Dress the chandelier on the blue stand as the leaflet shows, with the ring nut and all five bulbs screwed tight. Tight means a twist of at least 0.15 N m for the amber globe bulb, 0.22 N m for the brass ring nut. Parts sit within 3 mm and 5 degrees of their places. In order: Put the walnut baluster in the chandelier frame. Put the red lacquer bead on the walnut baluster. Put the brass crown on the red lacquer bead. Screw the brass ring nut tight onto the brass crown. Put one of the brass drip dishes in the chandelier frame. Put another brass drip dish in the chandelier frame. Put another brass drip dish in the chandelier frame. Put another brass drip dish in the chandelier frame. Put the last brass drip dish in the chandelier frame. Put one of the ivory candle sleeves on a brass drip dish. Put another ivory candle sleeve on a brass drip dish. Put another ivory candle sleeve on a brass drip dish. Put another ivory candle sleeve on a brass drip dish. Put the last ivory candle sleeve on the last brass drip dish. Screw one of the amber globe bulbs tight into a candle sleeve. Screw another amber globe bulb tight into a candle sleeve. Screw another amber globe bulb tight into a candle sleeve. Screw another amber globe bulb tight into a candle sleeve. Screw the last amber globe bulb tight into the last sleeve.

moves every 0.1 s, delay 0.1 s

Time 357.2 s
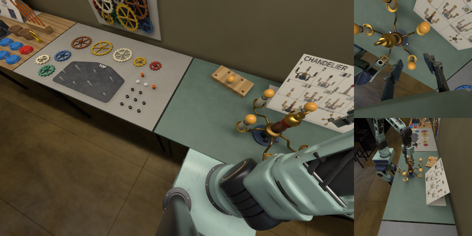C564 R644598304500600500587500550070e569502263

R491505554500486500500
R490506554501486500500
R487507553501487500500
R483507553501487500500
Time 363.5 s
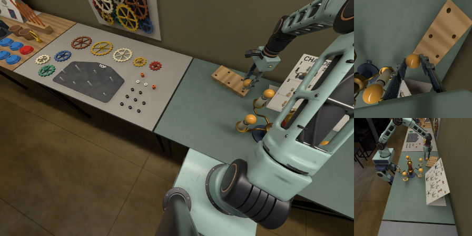C564 R595639373500600501487499599042e573522302

hold
hold
B499500500
B493503500
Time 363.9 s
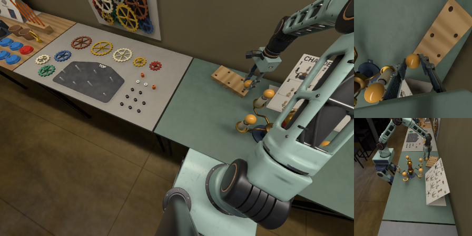C564 R596639372500600500487500599042e573522301

R500499500 B483508500
B470515500
B459520499
B452523499
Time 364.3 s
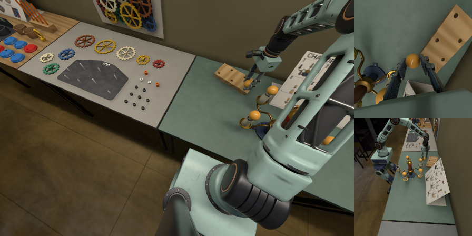C564 R596639372500600500487500599042e575522303

B447526500
B445527500
B447526499
B450524499
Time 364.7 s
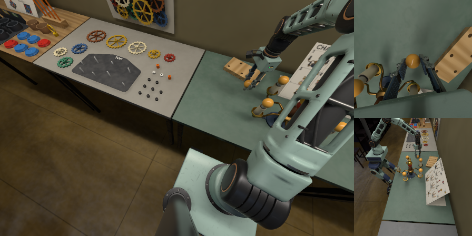C564 R596639372500600500487500599042e575522303

B458520500
B468516500
B479510500
B491504500
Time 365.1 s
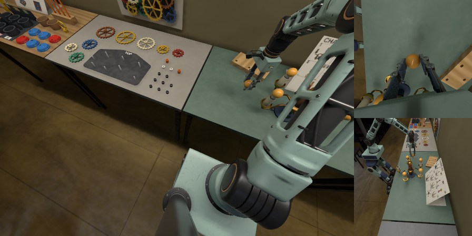C564 R596639372500600500487500599042e574522302

R501501500500500501500
hold
hold
hold
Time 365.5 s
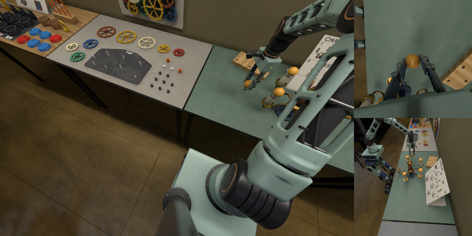C564 R596639372500600500487500599042e573522301

hold
R500497491500499500500
R501494480500498500500
R502490466500497500500
R504487457500496500500
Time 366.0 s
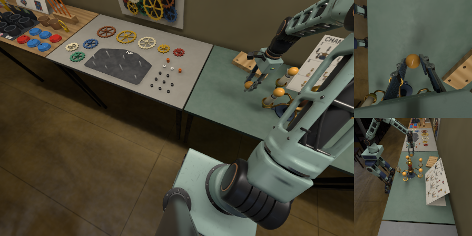C564 R596638368500600500486500599042e573519298

R508485451500495500500
R511484450499495501500
R515484451499495501500
R520483451499494500500
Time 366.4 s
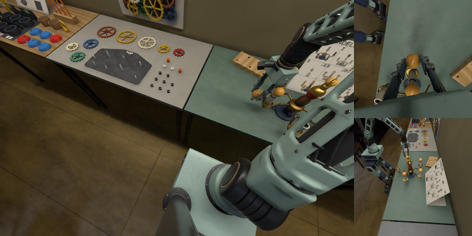C564 R600632348500600501479499598042e571509283

R525483455499494500500
R530483457498495500500
R534483460499495500500
R537483464499495500500
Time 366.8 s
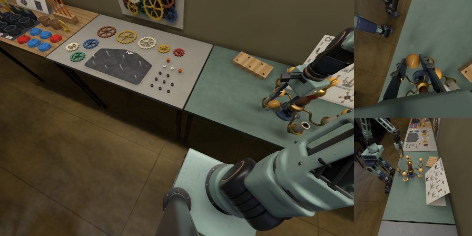C564 R611624328500600501471499596042e569503269

R541483468499495500500
R543485471499495500500
R540487476500495500500
R535489482500496500500
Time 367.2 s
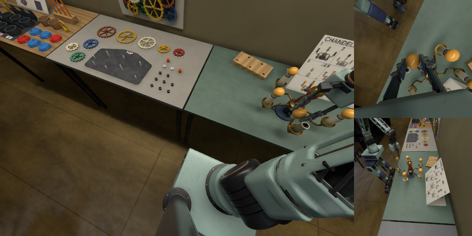C564 R626618315500600500464500593042e572503263

R526492488500497499500
R517495493500498499500
R508497497
R503499499
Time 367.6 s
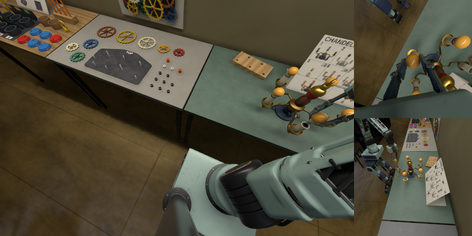C564 R640613308500600500459500591042e576504262

hold
hold
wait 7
R500500501
hold
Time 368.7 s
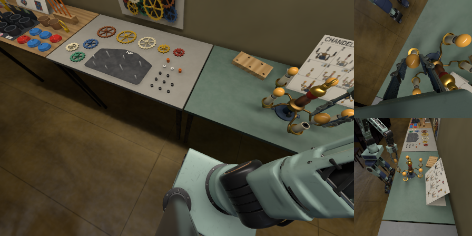C564 R641613308500600500459500591042e577504262

hold
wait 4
R505506502
R510513503
R510516504
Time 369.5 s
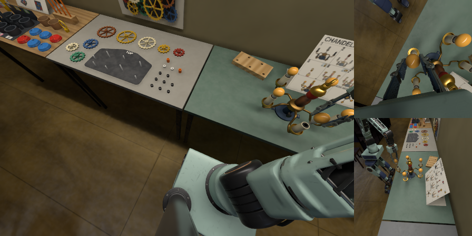C564 R641613308500600500459500591042e578505263

R507514503
R503512501
R502511500
R500510500
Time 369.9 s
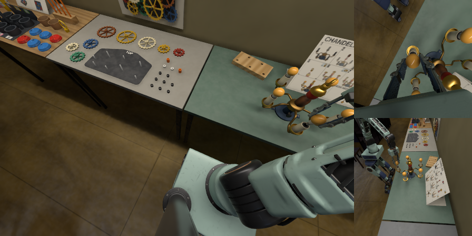C564 R645620310500600500459500591042e583508265

R500509500
R500506500
hold
hold
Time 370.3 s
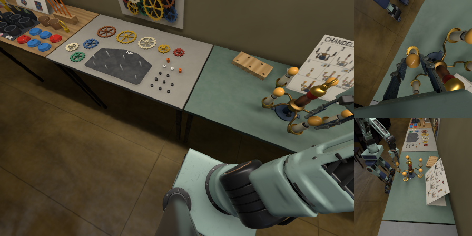C564 R645624310500600500459500591043e584508266

R501501500500523500500
R501501500500546500500
R501502500500554500500
R501502500499556500500
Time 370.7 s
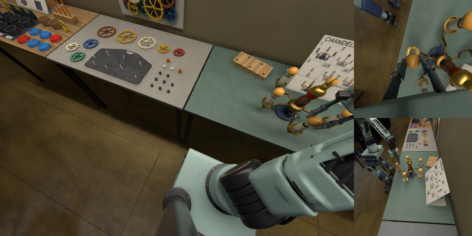C564 R645624309500600500491500600042e583508267

R501502500499556500500
R501502500499556500500e493501514
R501502501499555500500
R502502501499556500500
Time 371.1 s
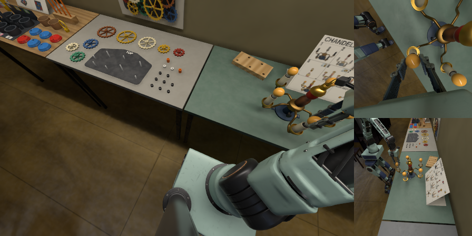C564 R645624309500600501567500574042e580508272

R502502501499556500500
R502502501499556501500
R502502501500555501500
R502501501500556500500
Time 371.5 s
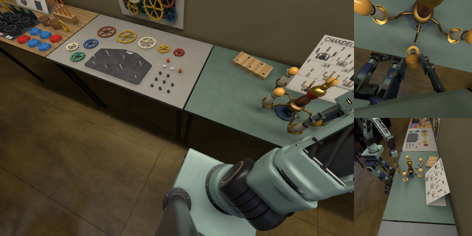C564 R645624309500600500600500501043e578509276

R502501501500555500500
R503501501500555500500
R503501501500556500500
R503501501500556500500
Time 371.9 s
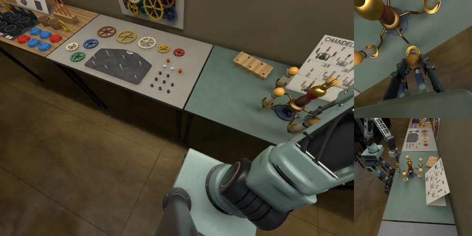C564 R645624309500600500569500427042e575509280

R503501501500556500500e494506516
R503501500500556500500
R503501500500556500500
R503501500500556500500
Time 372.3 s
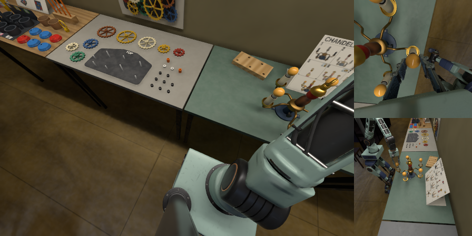C564 R645624309500600500492500400042e572511286

R503501500499556499500
R503501500499556499500
R503501500499556500500
R503501500499555500500e493511521
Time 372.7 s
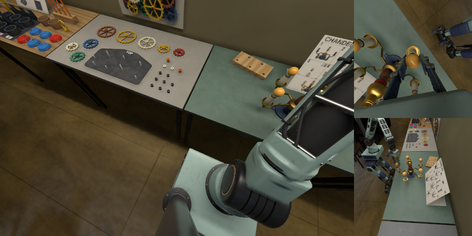C564 R645624310500600500421500439042e569513292

R503501500499556500500
R503501500499557500500
R503501499499556500500
R503501500500556500500
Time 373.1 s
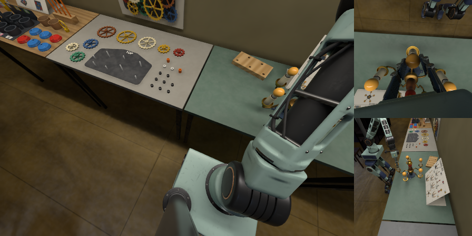C564 R645624310500600500401500517042e566518300

R503501500500555500500
R503501500500556500500
R503501500500556501500e496520521
R503501500500552500500
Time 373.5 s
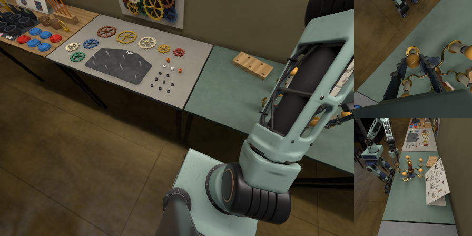C564 R645625309500600500445500584042e563524307

R503501500500533500500
hold
hold
R503501500500501499500
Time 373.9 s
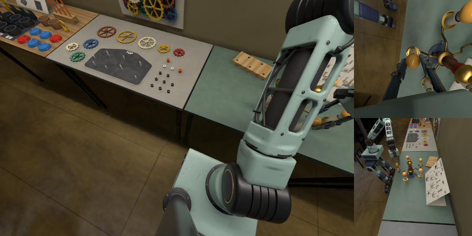C564 R645625309500600500492500600042e562529312

hold
hold
R503501500500500500514
hold
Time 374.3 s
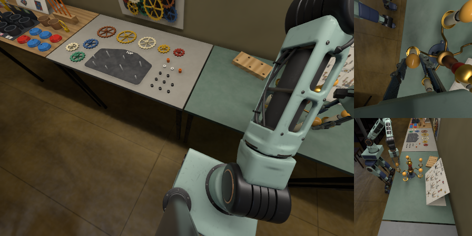C564 R645625309500600500492500600042e562529312

hold
hold
hold
hold
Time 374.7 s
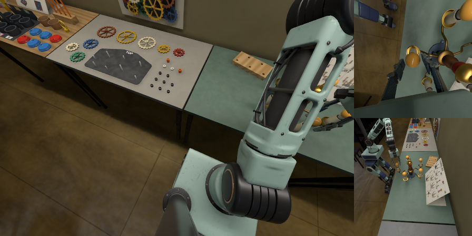C564 R645625309500600500492500600057e562529312

R499500500500477499500
R499500500500454499500
R500499500500445500500
R501500500500445500500
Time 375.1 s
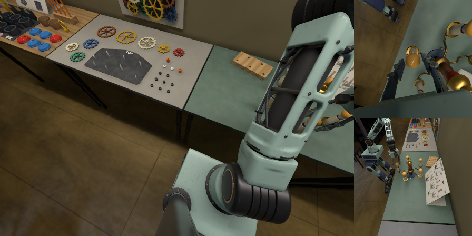C564 R645625309500600500469500595057e562526309

R500500501500445500500
R499500500500444500500
R500500500501444500500
R500500500501445500500e506490484
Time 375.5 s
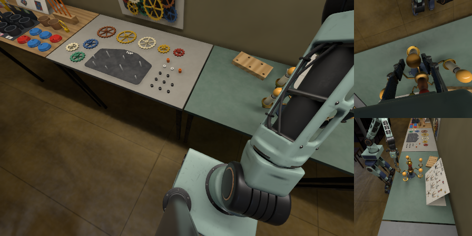C564 R645625309500600500405500530057e566519301

R500499500500445500500
R500500500500446500500
R500500500500445500500
R500500500500444500500
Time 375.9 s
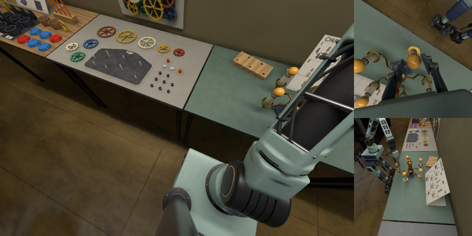C564 R645625309500600500413500451057e569515294

R499500500501445500500
R500500500501445500500
R500500499500445500500
R500499500500444500500
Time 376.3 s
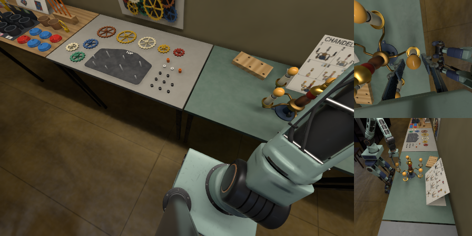C564 R645625309500600500469500405057e572512287

R500500500500445500500
R500500500500445500500
R500500500500445500500
R500500500501445500500
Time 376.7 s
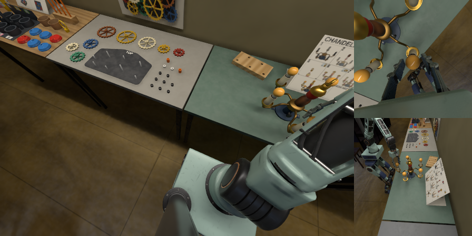C564 R645625309500600500559500419057e575510281

R500500500501444500500
R500500500500445500500e504499492
R500500500500445500500
R500500500500445500500
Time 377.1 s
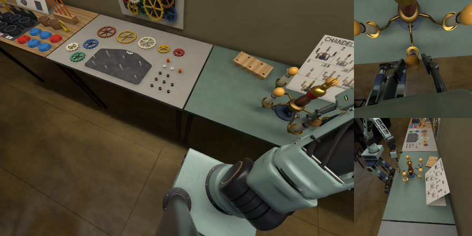C564 R645625309500600500598500479057e578509277

R500500500500445500500
R500500500500444500500
R500500500501446500500
R500500500501445500500
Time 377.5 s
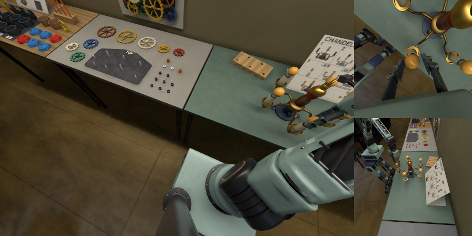C564 R645625309500600500574500567057e580509272

R500500500500445500500
R500500500500449500500
R500500500500468500500
R500500500500489500500
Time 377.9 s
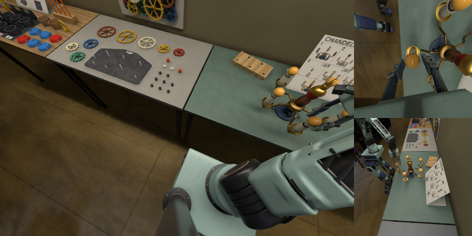C564 R645625309500600500502500600057e583509268

hold
hold
R500500499500501500482
hold
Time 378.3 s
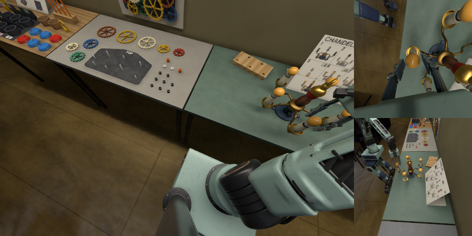C564 R645625310500600500492500600057e583509267

R500500500
hold
hold
hold
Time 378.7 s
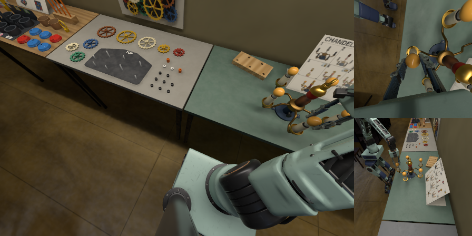C564 R645625309500600500493500600043e583509267

R500500500500504500495
R500500500500523500500
R500500500500543500500
R500501500500554500500
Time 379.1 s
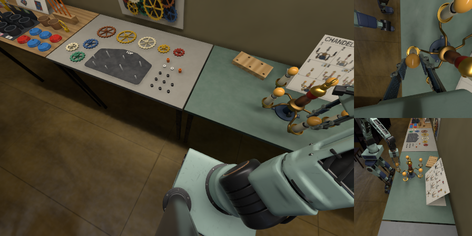C564 R645625309500600500516500599043e583509268

R500501501500556500500
R500501501500555500500e493500513
R500501501500556500500
R500501502500556500500
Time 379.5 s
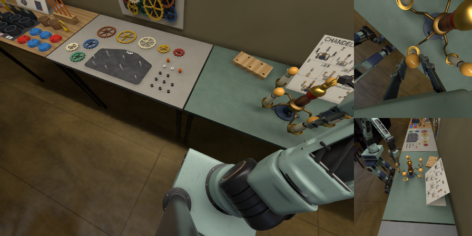C564 R645625309500600500584500554043e580509272

R501501502500556500500
R501501502499555500500
R501501502499556500500
R502501502500555500500
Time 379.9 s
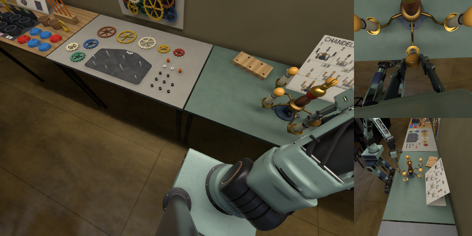C564 R645625309500600500597500474043e577509277

R502501502500556500500
R502501502500555500500
R502501502500555500500
R503501501500555499500
